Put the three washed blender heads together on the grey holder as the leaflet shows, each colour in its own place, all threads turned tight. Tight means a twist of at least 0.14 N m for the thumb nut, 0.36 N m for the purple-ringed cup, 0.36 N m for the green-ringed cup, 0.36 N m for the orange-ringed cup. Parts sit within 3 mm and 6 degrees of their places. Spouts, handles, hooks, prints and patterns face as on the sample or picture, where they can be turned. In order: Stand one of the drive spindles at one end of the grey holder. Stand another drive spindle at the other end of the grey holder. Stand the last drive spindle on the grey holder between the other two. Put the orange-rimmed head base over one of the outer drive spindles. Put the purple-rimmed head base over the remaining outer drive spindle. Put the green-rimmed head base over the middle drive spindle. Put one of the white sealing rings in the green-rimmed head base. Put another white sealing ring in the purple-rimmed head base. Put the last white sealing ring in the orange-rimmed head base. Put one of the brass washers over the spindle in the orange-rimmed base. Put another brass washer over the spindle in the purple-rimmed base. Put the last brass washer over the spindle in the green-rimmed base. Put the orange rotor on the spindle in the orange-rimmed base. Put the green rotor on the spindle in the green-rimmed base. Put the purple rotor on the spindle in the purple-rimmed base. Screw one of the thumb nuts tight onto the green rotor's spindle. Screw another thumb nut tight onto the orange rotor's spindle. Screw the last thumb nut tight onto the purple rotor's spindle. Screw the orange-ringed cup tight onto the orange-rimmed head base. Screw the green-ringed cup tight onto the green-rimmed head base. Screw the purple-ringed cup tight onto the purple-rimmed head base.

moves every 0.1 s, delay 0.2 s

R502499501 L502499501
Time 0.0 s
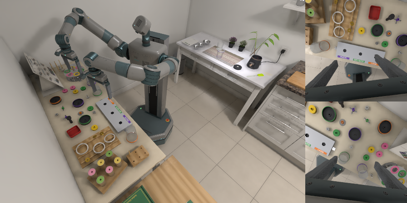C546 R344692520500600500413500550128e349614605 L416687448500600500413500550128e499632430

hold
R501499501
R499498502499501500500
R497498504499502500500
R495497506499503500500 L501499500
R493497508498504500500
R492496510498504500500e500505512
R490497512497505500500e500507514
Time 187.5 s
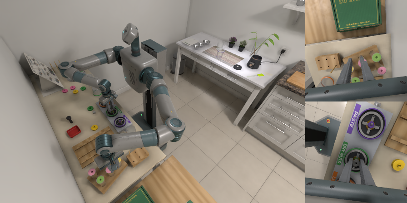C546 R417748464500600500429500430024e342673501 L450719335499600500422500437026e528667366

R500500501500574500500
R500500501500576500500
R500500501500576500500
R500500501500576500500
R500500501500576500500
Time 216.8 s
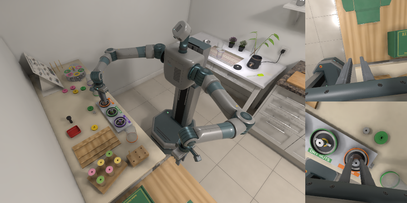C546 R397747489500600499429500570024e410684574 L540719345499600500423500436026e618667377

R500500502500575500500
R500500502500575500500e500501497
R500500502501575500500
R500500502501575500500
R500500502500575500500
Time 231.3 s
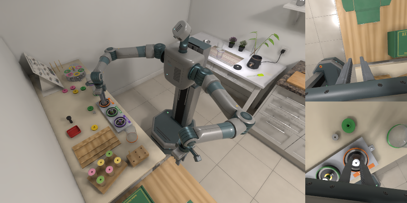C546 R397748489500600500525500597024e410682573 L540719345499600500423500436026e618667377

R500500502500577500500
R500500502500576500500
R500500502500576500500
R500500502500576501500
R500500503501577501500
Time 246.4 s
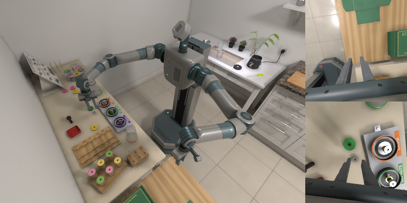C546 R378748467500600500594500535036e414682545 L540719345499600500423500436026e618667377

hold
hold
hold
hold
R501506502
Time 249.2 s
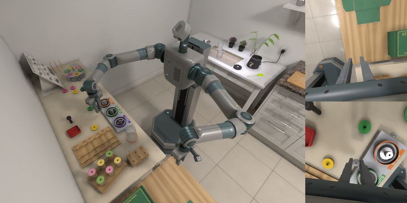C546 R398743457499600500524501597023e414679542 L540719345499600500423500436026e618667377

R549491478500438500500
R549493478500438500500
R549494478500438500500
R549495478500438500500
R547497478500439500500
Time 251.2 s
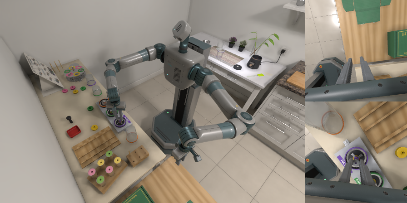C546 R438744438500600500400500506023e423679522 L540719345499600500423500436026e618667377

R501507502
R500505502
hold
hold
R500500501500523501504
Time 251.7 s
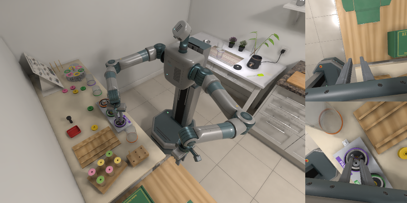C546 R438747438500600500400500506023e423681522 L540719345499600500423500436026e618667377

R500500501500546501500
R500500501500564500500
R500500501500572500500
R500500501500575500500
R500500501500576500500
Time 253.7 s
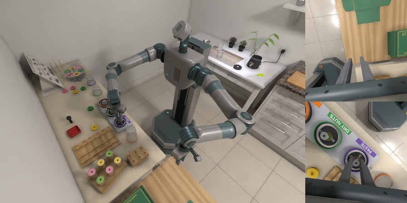C546 R438747438500600500582500442023e424688522 L540719345499600500423500436026e618667377

R500501501500575500500
R500501501500575500500
R500501501500575500500
R500501501500576501500
R500501501500576501500
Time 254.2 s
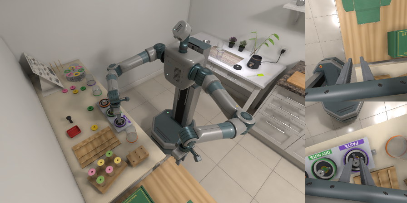C546 R438747438500600500502500400023e424691522 L540719345499600500423500436026e618667377

R500501501500575500500
R500501501500559500500
R500501501500536500500
hold
hold
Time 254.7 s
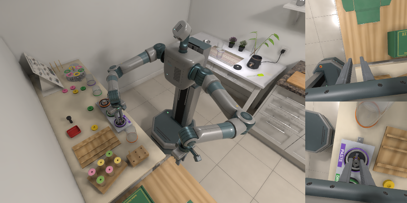C546 R438747438500600500417500444023e425694521 L540719345499600500423500436026e618667377

hold
hold
R500501501499500500510
R500501501499500500507
hold
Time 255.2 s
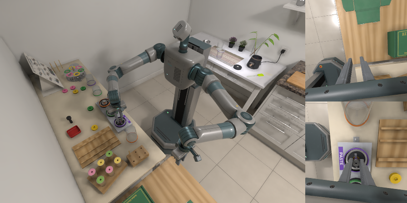C546 R438747438500600500414500448023e425694521 L540719345499600500423500436026e618667377

hold
R501498502500499500500e500495497 L501498502
R501498502500483500500e496479499
R500498502500460500500e494467500
R500498502500441500500
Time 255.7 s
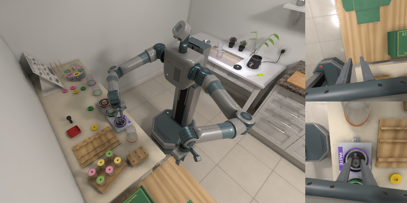C546 R438748438500600500415500448030e425693522 L540719345499600500423500436026e618667377

R500498502500430500500
R500499501500426500500
R500499501500425500500
R500499501500425500500
R500499501500424500500
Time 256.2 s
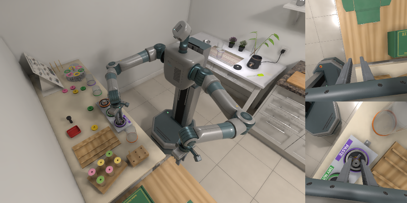C546 R438748438500600500481500402030e423684522 L540719345499600500423500436026e618667377

R500499502500424500500
R500499502500424499500
R500499502500424499500
R500499501500424499500
R500499501499424500500
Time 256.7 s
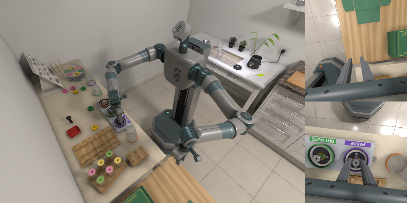C546 R438748438500600500582500443030e423683522 L540719345499600500423500436026e618667377

R501499501499424500500
R501499501499424500500
R500499502500424500500
R500499502500424500500
R500499502500424500500
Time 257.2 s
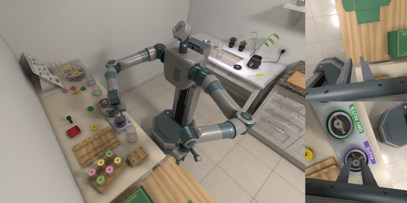C546 R438748438500600500590500543030e423681522 L540719345499600500423500436026e618667377

R500499501500424500500
R500499501500424500500
R500499501500424500500
R501499502500424500500
R501499502500424500500
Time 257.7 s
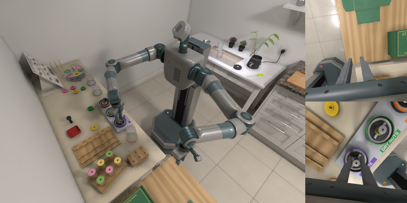C546 R438748438500600500518500598030e423680522 L540719345499600500423500436026e618667377

R500499502500424500500
R500499501500424500500
R500499501500424500500
R500499501500424500500
R500499501500435500500
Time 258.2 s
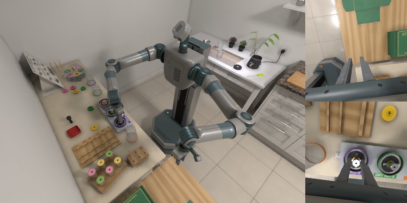C546 R438748438500600500424500565030e423679522 L540719345499600500423500436026e618667377

R500499502500457500500
R500499502500478500486
hold
hold
hold
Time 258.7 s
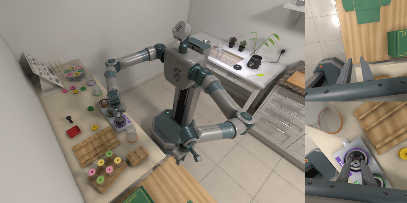C546 R438748438500600500400500502023e423679522 L540719345499600500423500436026e618667377

R500499501500510500500
R500499501500533500500
R500499501500554500500
R500499501500568501500
R500499501500573501500
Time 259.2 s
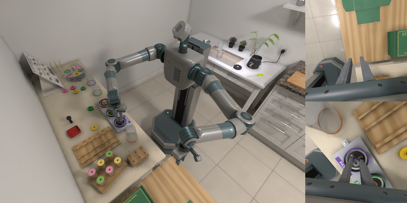C546 R438748438500600501402500520023e423679522 L540719345499600500423500436026e618667377

R500499501499575501500
R500499501499576500500
R500499501499576500500
R500499501499577500500
R501499501500577500500
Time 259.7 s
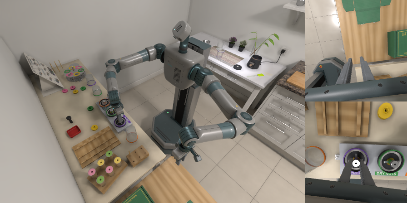C546 R438748438500600500474500597023e423680522 L540719345499600500423500436026e618667377

R501499501500577500500
R501499501500576500500
R501499501499576500500
R500499501499576501500
R500499501499576500500
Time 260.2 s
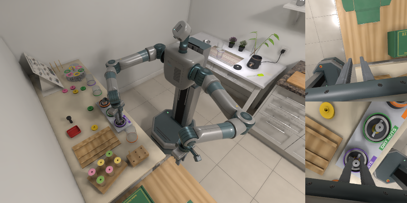C546 R438748438500600501571499570023e423681522 L540719345499600500423500436026e618667377

R500499501499576500500
R500499501499577500500
R500499501500577500500e501502499
R500499501500577500500
R500499501500576500500
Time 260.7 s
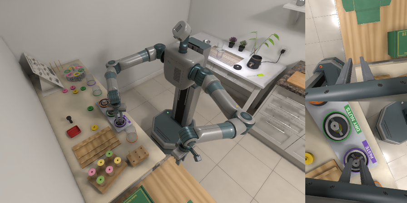C546 R438748438500600500596500472023e423683522 L540719345499600500423500436026e618667377

R500499501500576501500
R500499501500576501500
R500499501500577501500
R500499501500577500500
R500499501499577500500
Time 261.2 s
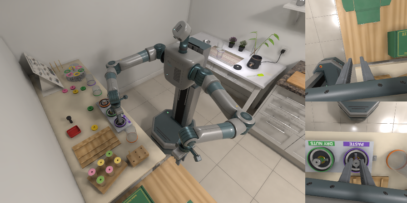C546 R438748438500600500534500406023e423684522 L540719345499600500423500436026e618667377

R500499501499576500500
R500499501500576501500
R500499501500571500500
R500499501500551500500
hold
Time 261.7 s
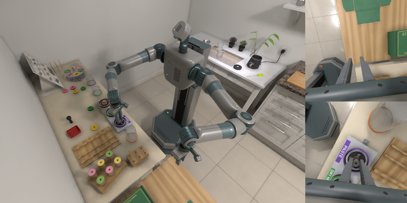C546 R438748438500600500435500424023e423686522 L540719345499600500423500436026e618667377

hold
hold
hold
hold
R500499501500501500510
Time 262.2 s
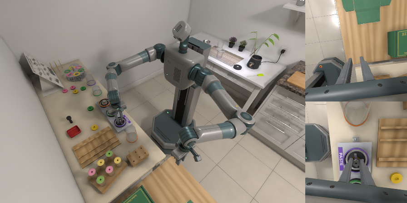C546 R438748438500600500413500450023e423687522 L540719345499600500423500436026e618667377

R500499501500500500508
hold
hold
R501499502500495500500
R501499502499475500500
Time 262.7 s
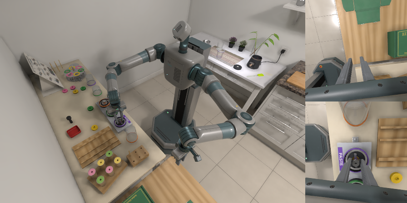C546 R438748438500600500413501450031e423687522 L540719345499600500423500436026e618667377

R500499502499452500500
R500499502499435500500
R500499501500428500500
R500499501500425500500
R500499501500424500500
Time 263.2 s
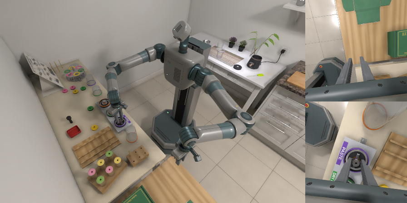C546 R438748438500600500467500406031e423685522 L540719345499600500423500436026e618667377

R500499501499423500500
R500499501499423500500
R500499502499423500500
R501499502500424500500
R501499502500424500500
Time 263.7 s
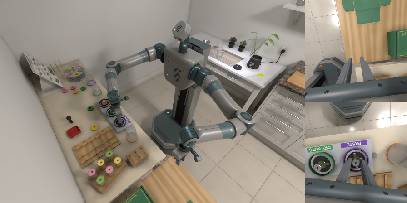C546 R438748438500600500558500418031e423683522 L540719345499600500423500436026e618667377

R501499501500424500500
R500499501500423500500
R500499501499423500500
R500499501499423500500
R500499502500424500500
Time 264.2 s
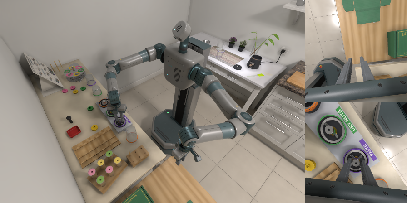C546 R438748438500600500600500510031e423682522 L540719345499600500423500436026e618667377

R500499502500424500500
R500499502500424500500
R500499501500423500500
R500499501500423500500
R500499501500423500500
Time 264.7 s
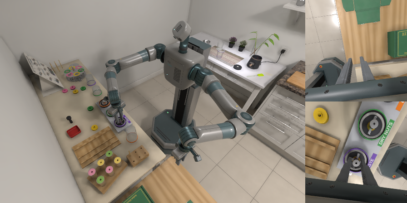C546 R438748438500600500530500595031e423681522 L540719345499600500423500436026e618667377

R501499501500424500500
R501499502500424500500
R500499502500424500500
R500499502500423500500
R500499501500423500500
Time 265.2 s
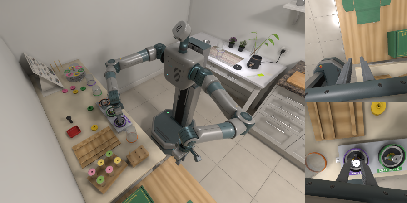C546 R438748438500600500440500580031e423680522 L540719345499600500423500436026e618667377

R500499501500425500500
R500499501500442500500
R500499502500465500485
hold
hold
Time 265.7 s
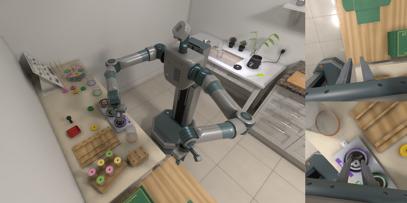C546 R438748438500600500400500504030e423679522 L540719345499600500423500436026e618667377

hold
R500499501500502500500
R500499501500519500500
R500499501500542500504
R500499502500561501500
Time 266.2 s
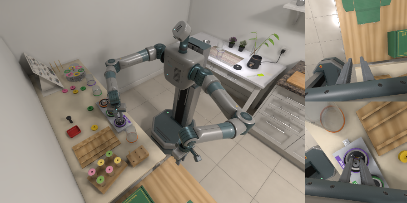C546 R438748438500600500400500504023e423679522 L540719345499600500423500436026e618667377

R500499502500571501500
R500499502500574500500
R500499502500576500500
R500499501500576500500
R501499501500576500500
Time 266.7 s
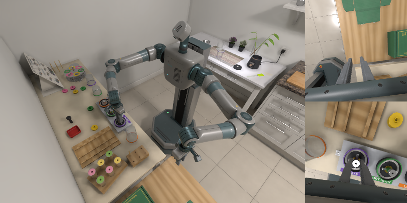C546 R438748438500600500442500582023e423680522 L540719345499600500423500436026e618667377

R501499501500576500500
R501499501499577500500
R501499501499577500500
R501499501499577500500
R501499501500576500500
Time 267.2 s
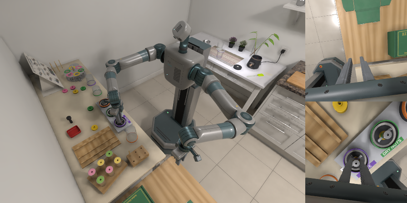C546 R438748438500600500552500585023e423681522 L540719345499600500423500436026e618667377

R501499501500576500500
R500499501499576500500
R500499501499576500500e500501500
R500499501499577500500
R500499501499577500500
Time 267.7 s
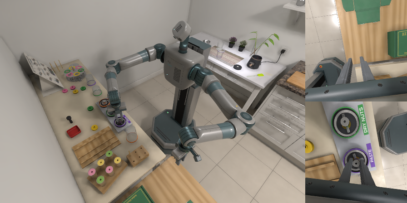C546 R438748438500600500600500497023e423682522 L540719345499600500423500436026e618667377

R500499501500577500500
R500499501500576500500
R500499501500576500500
R500499501500576501500
R500499501500577501500
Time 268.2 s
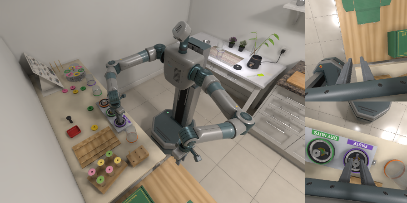C546 R438748438501600501556500417023e423683522 L540719345499600500423500436026e618668377

R500499501500577501500
R500499501499577501500
R500499501499576501500
R500499501500576500500
R500499501500564500500
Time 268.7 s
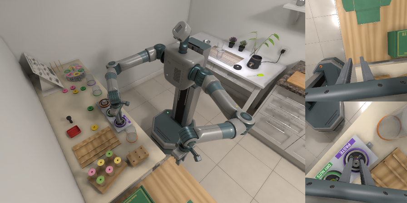C546 R438748438500600500446500416023e423685522 L540719345499600500423500436026e618668377

R500499501500542500500
hold
hold
hold
hold
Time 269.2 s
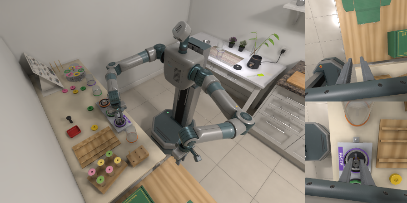C546 R438748438500600500414500449023e423686522 L540719345499600500423500436026e618668377

hold
R500499502500500500510
R500499502500500500508
hold
hold
R500499501500487500500
